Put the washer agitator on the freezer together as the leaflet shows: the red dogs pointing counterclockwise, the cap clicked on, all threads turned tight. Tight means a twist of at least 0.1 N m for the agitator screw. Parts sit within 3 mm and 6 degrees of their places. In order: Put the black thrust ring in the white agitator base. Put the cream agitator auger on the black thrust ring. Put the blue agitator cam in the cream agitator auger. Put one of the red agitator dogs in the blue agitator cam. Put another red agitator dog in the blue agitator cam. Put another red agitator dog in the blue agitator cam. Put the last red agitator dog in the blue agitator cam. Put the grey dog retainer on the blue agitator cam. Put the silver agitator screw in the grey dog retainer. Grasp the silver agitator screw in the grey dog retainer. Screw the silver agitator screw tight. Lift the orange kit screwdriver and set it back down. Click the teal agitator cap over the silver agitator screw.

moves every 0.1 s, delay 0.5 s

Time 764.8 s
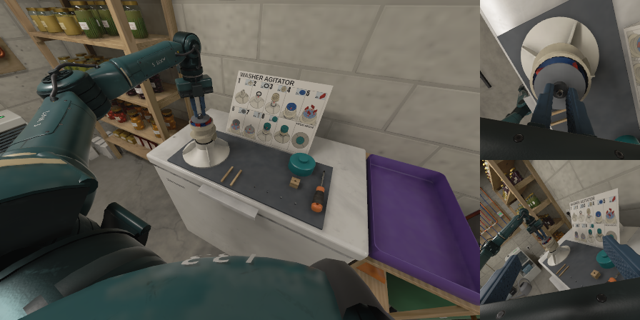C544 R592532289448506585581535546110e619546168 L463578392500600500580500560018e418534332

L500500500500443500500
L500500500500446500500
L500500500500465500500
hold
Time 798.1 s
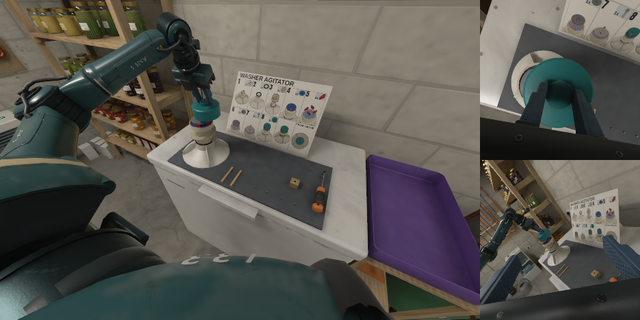C544 R592533289448506585581535546110e619546168 L467566391515592536593500462034e404541324

L501503501
L501501502
L502500503
L502500503
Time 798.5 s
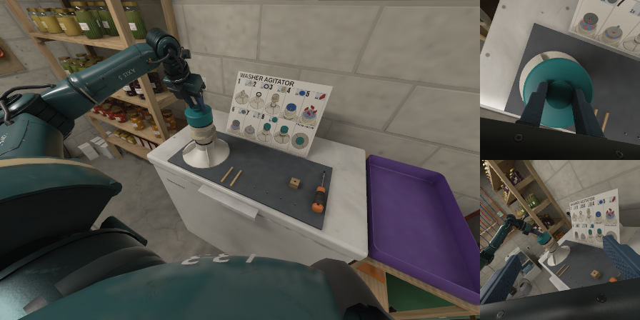C544 R592533289448506585581535546110e619546168 L462572391515591538593500462034e401542321

L501500502
L500501502
L500501501
L500502501
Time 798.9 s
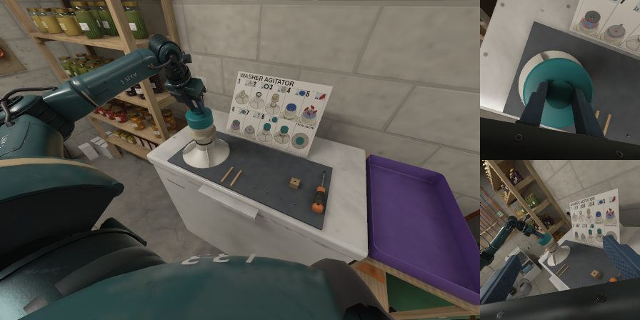C544 R592533289448506585581535546110e619546168 L463574392515591538593500462034e401543321

L500502500
L500503500
L501503500498500500500
L501503501496500501500
